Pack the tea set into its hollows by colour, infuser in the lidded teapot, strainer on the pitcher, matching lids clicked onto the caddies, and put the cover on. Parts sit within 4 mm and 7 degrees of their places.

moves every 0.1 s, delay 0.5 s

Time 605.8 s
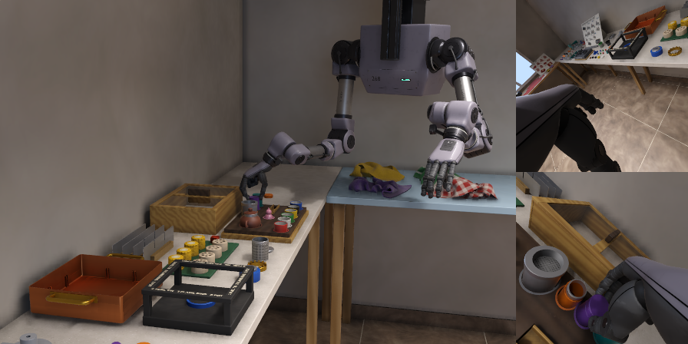C511 R499636803500600500400500506030t515523624i522568625m505568625r488542557l472539551e585592855 L624594658500600500565500576096t515512623i526395624m505394625r484394622l460398603e677574742

hold
Rt500501500i500501500m500501500
Rt499500500i500501500m500501500
Rt500496500i500505500m500505500
R500499500t500493500i501510500m500509500r500499504l500499504
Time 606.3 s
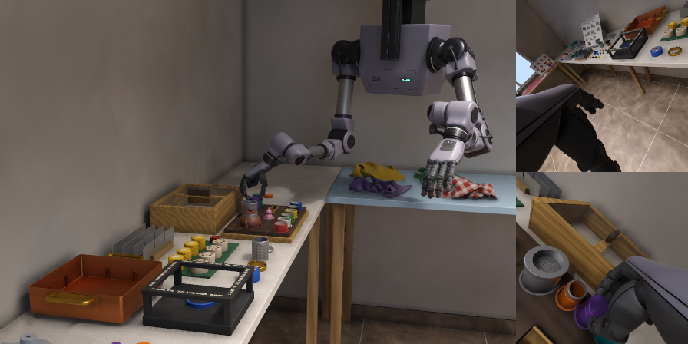C511 R498636803500600500400500506034t515520624i522569625m505569625r488542557l472539551e585592855 L624594658500600500565500576096t515512623i526395624m505394625r484394622l460398603e677574742

R500493500t500492500i501510500m500510500r500498506l501498505
R500485501t500495500i501505500r500498506l500499506
R502476510499501500500t500499500r500499505l500499504
R505473522r500500504l500500503
R508484538500502500500
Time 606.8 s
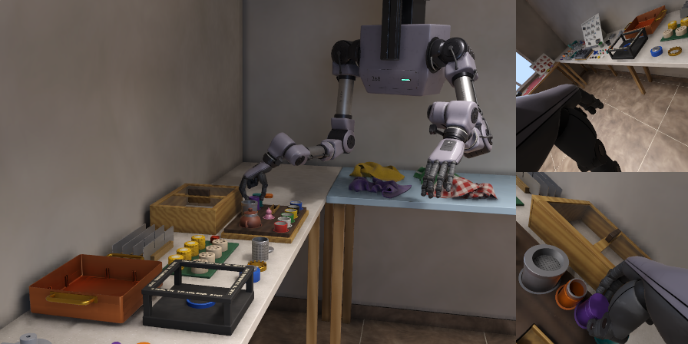C511 R499636803500600501400500506047t515515624i523578625m505576625r488541559l473539553e585592856 L624594658500600500565500576096t515512623i526395624m505394625r484394622l460398603e677574742

R510498550501504500500l500500501
R511509556501504500500
R510512556500504500500
R510513556500504500500
R511513557500504500500
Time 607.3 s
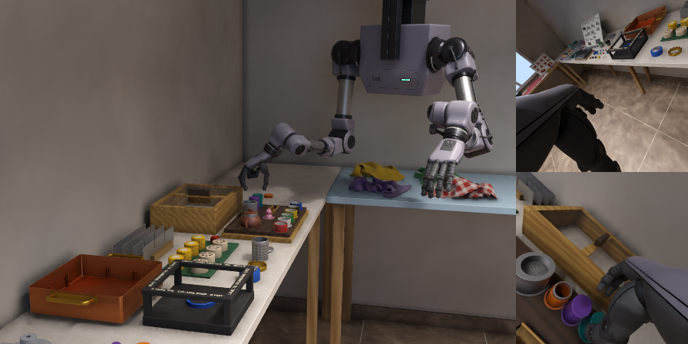C511 R500627812500600499400500508053t515513624i524581625m505581625r489540566l473538559e586593863 L624594658500600500565500576096t515512623i526395624m505394625r484394622l460398603e677574742

R511513555500503500500
R511513555500504500500
R510514555500504500500
R511516555500504499500
R510519551500503499500
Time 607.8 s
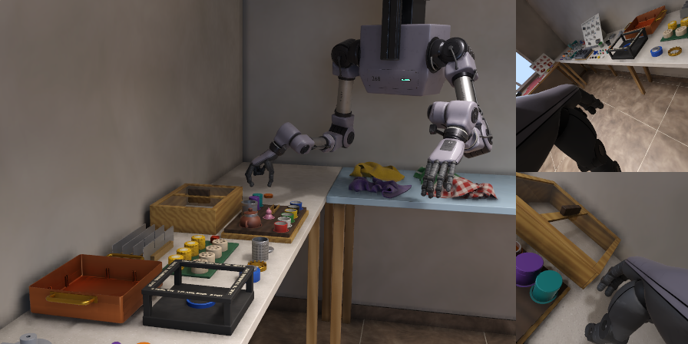C511 R507633844499600500401500516053t515513624i524581625m505581625r489540566l473537559e590589895 L624594658500600500565500576096t515512623i526395624m505394625r484394622l460398603e677574742

R509521545500503500500
R506519530
R503516515501501500500
R501509505
hold
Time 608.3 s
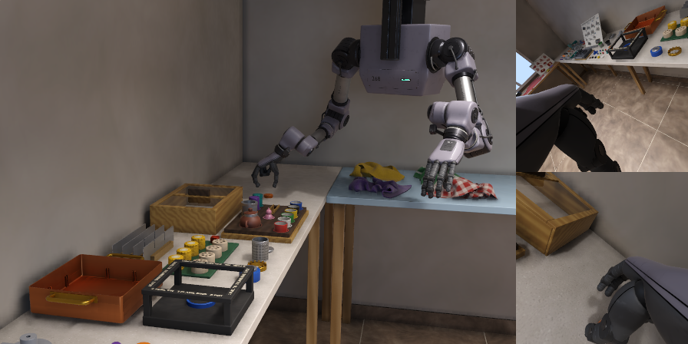C511 R512640869500600500402500522053t515513624i524581625m505581625r489540566l473537559e588572925 L624594658500600500565500576096t515512623i526395624m505394625r484394622l460398603e677574742

R500500501
hold
R500501499t500502500i500498500m500498500
R499506499t500505500i500495500m500495500
R499511500t500505500
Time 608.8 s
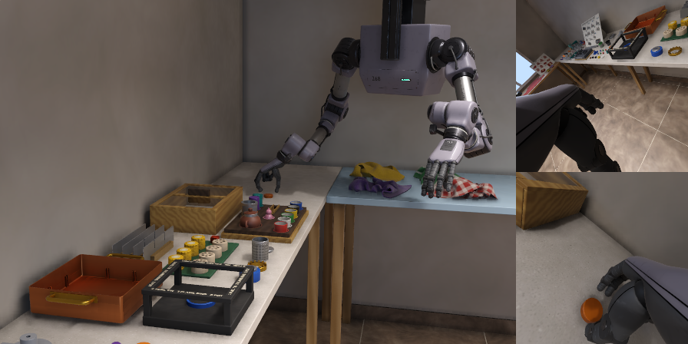C511 R514647878500600500403500523053t515513624i524581625m505581625r489540566l473537559e588568930 L624594658500600500565500576096t515512623i526395624m505394625r484394622l460398603e677574742

R500513500t500504500i500495500m500495500
R500511500t500504500i500495500m500495500
Rt500504500i500495500m500495500
Rt500504500i500495500m500495500
Rt500504500i500495500m500495500
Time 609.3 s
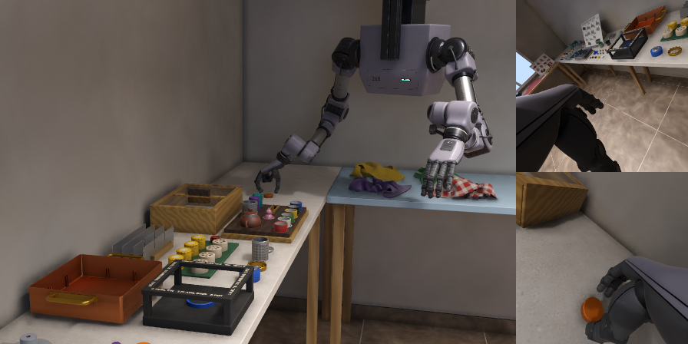C511 R513649878500600500403500523045t515517624i523577625m505577625r489540566l473537559e589569928 L624594658500600500565500576096t515512623i526395624m505394625r484394622l460398603e677574742

R501501500t500499500i499494500m500495500
Rt500501500i500499500m500499500
Rt501516497i499493498m500494498r500500499l500500499
Rt503531491i499487496m500489495r500500497l500500497
Rt504539486i499481494m500483493
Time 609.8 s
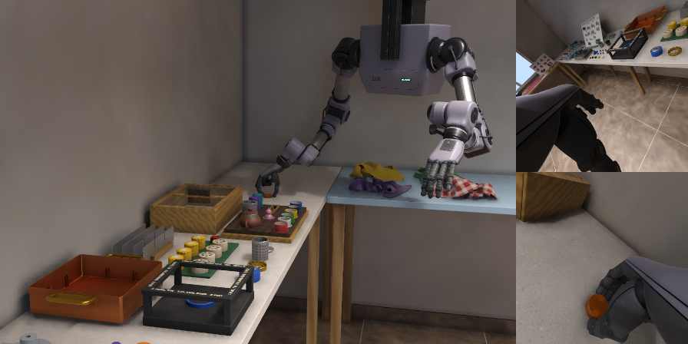C511 R513652878500600500403500523035t515520624i523571626m505570625r489540566l473537559e590571926 L624594658500600500565500576096t515512623i526395624m505394625r484394622l460398603e677574742

Rt504536486r500500497l500500497
Rt504537486i498479494m500482493r500500497l500500498
R500500500l500500498
R500494500t505536486r500500497l500501498
R500487497500499500500
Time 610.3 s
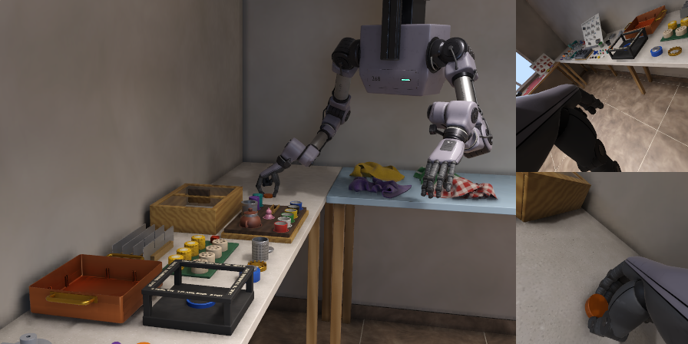C511 R513652878500600500403500523031t515523624i523570625m505568625r489540564l473537557e590571926 L624594658500600500565500576096t515512623i526395624m505394625r484394622l460398603e677574742

R497478484500496500500t506537486r500501497l500501498
R494473470500493500500
R491473456500491500500
R490477451500489500500r500501498l500501499
R490480448500488500500
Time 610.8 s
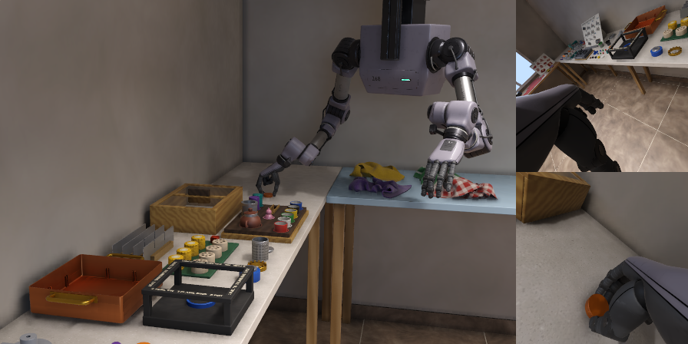C511 R513648877500600500403500522030t513523624i522569626m505568625r489540559l473538553e589570927 L624594658500600500565500576096t515512623i526395624m505394625r484394622l460398603e677574742

R490481448500488500500
R489482446499487500500
R490482447499487500500
R490482447500487500500
R490482447500488500500
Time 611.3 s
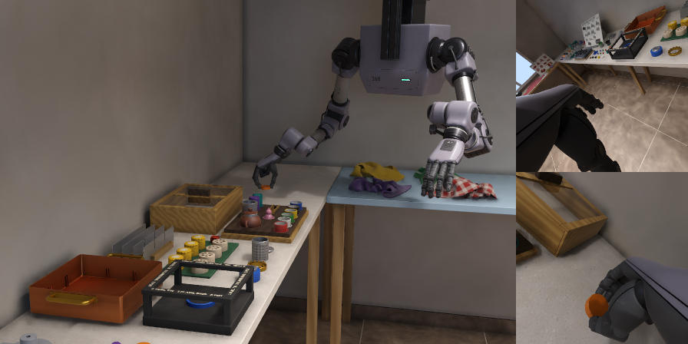C511 R509637857500600500400500506030t514523624i522569626m505568625r488542556l472539552e588579916 L624594658500600500565500576096t515512623i526395624m505394625r484394622l460398603e677574742

R489483447500488500500
R489483448500488500500
R489483448500487500500t507537485i498479493r500501500l500501499
R490484446499487500500
R490491446499487500500
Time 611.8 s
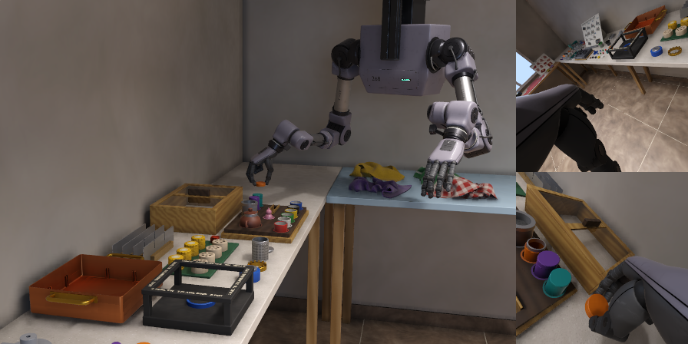C511 R503626826500600500402500481030t514523624i522569626m505568625r488542556l472540552e586591889 L624594658500600500565500576096t515512623i526395624m505394625r484394622l460398603e677574742

R491501452500489500500
R494520469500493500500
R498536489
R501537500
R501525502t503537485m500484493
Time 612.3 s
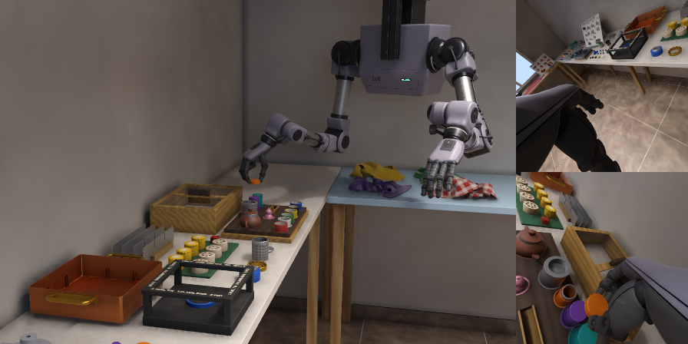C511 R497620798500600500409500459030t516523624i523570626m505567625r488543556l472540551e580593862 L624594658500600500565500576096t515512623i526395624m505394625r484394622l460398603e677574742

R500511501
R500504501
hold
hold
R500500501
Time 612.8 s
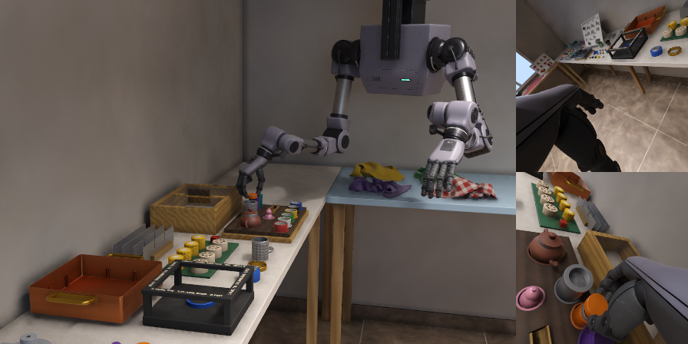C511 R497633792500600500410500456030t516523624i522570626m505567625r488543556l472540551e579592856 L624594658500600500565500576096t515512623i526395624m505394625r484394622l460398603e677574742

R500500502499500503500
R501501503497500506500
R503502503496500508500
R503503502496500507500
R500502500
R497502498
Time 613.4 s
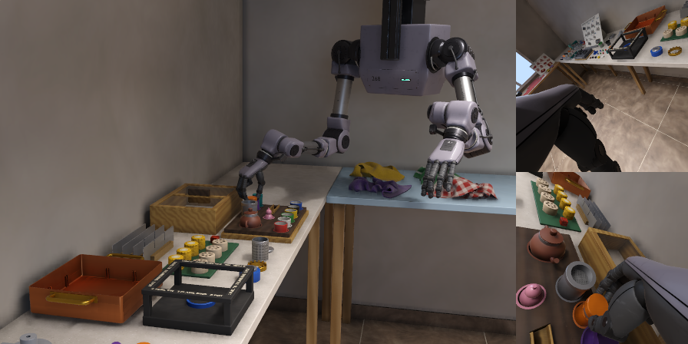C511 R496633793500600500410500456030t515523624i522570626m505567625r488543556l472540551e580592857 L624594658500600500565500576096t515512623i526395624m505394625r484394622l460398603e677574742

R496502498502500498500
R497503499503500495500
R498503500504500493500
R500504500504500493500
R501506500503500495500
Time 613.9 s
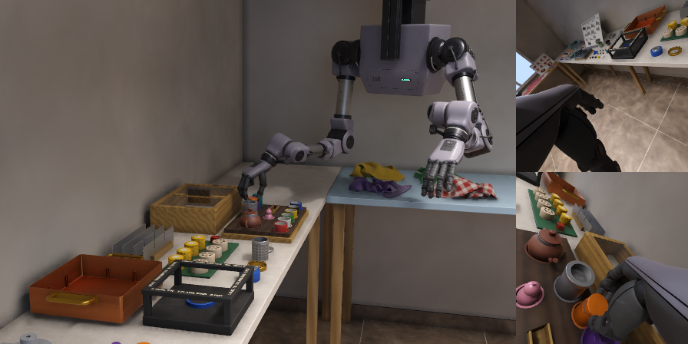C511 R497634793490599494411488456030t515523624i522570626m505567625r488543556l472540551e584593860 L624594658500600500565500576096t515512623i526395624m505394625r484394622l460398603e677574742

R501507501
R501500501500500500500
hold
hold
R500500500
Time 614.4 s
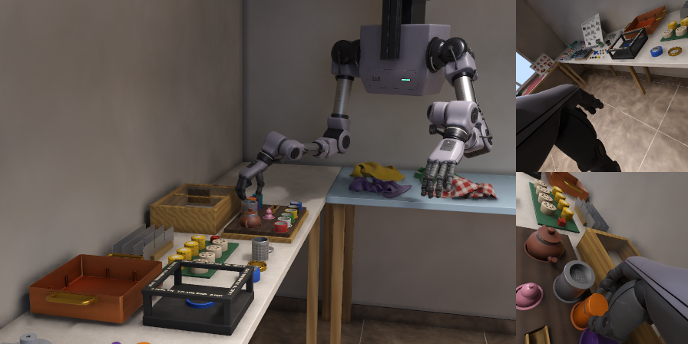C511 R496635793498600499410498456030t514523624i522569625m505567625r488543556l472540551e580592857 L624594658500600500565500576096t515512623i526395624m505394625r484394622l460398603e677574742

hold
hold
R501497501501500499500
R500495501
hold
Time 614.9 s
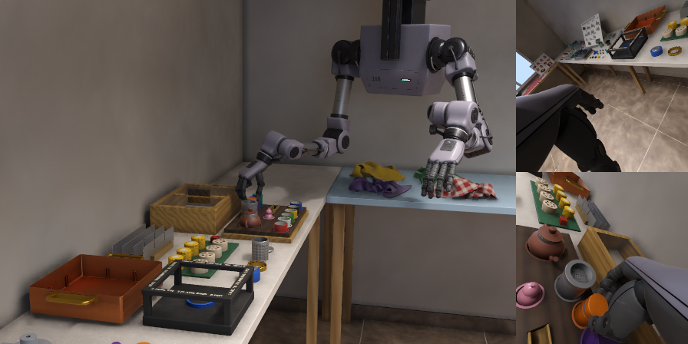C511 R496635793499600499410498456030t514523624i522569625m505567625r488543556l472540551e580592857 L624594658500600500565500576096t515512623i526395624m505394625r484394622l460398603e677574742

R500498500
hold
hold
hold
R501501500498500503500
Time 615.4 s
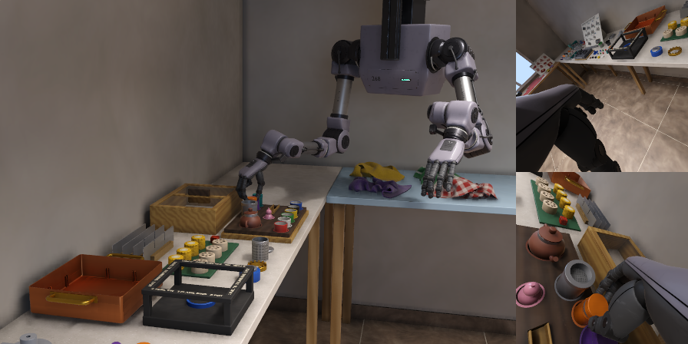C511 R496633793500600500410500456030t514523624i522569625m505567625r488543556l472540551e579592857 L624594658500600500565500576096t515512623i526395624m505394625r484394622l460398603e677574742

R502501500497500506500
R503503501496500507500
R503503500496500507500
R500503500
R497502499
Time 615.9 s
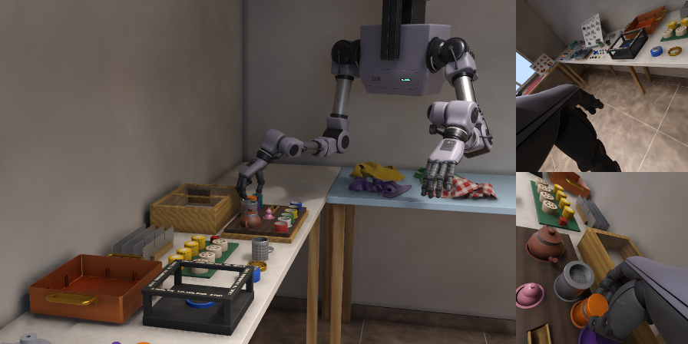C511 R496633793497600499410496456030t514523624i522569625m505567625r488543556l472540551e580592857 L624594658500600500565500576096t515512623i526395624m505394625r484394622l460398603e677574742

R495501498501500497500
R497501498503500494500
R499502499504500493500
R500503500504500493500
R500503500
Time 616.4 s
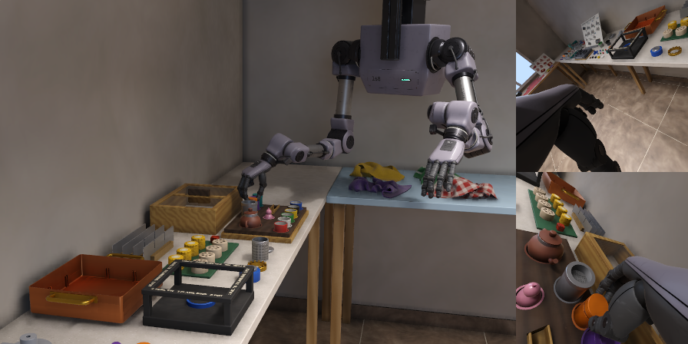C511 R496634793490599495411488456030t514523624i522569625m505567625r488543556l472540551e584593860 L624594658500600500565500576096t515512623i526395624m505394625r484394622l460398603e677574742

R500502500501500498500
R500502500
hold
R500500500
hold
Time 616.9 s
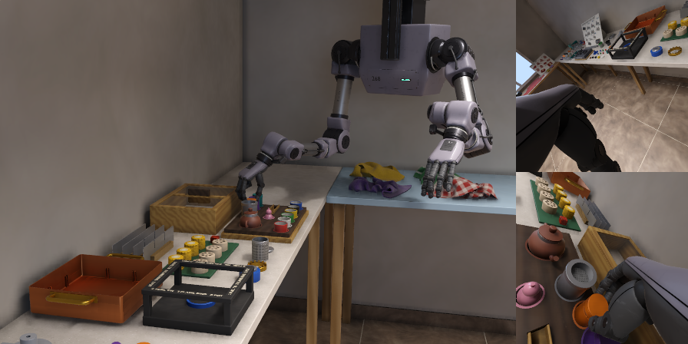C511 R496636792499600500410499456030t514523624i522569625m505567625r488543556l472540551e579592857 L624594658500600500565500576096t515512623i526395624m505394625r484394622l460398603e677574742

Rt505529491i499485496m500488496
Rt501510498i500495499m500496499
R500501500t499500500i500501500m500501500
Rt499499500
hold
